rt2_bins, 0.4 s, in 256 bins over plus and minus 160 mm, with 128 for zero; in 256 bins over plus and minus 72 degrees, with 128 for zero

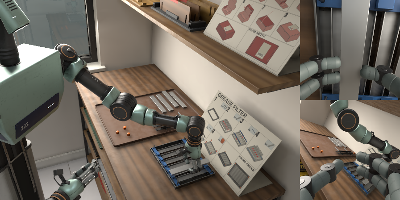R 356 -44 253, 6 100 -1, 84 -5 53, 18, tips 0 -18 146, 12 17 147, -12 17 147. L 647 293 40, 0 -1 -100, -72 69 0, 23, tips 0 21 129, 12 -19 130, -12 -19 130. Base. Camera 787 -629 974, -30 79 -53, 93 36 2

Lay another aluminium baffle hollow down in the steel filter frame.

0 128 128 128 128 128 128 218 128 128 128 128 128 128 128 128 128 128 129 121 128 128 128 237 128 128 128 128 128 128 128 128 128 128 128 128
